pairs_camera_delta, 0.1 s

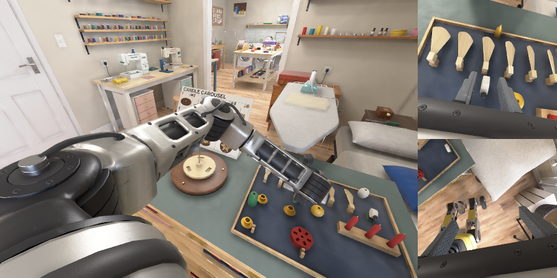R 405 162 -91, 0 83 56, 64 43 -63, 110. L 320 176 577, 35 29 89, 85 29 -44, 38. Base. Head 50 34. Camera 538, 0 -83 -56

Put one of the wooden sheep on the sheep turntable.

R: position x=+0 y=+0 z=+0 | L: position x=+0 y=+13 z=+10 rotation rx=-0.5 ry=+0.0 rz=+0.0 grip=-12 | base forward=+0 left=+0 turn_left=+0.0
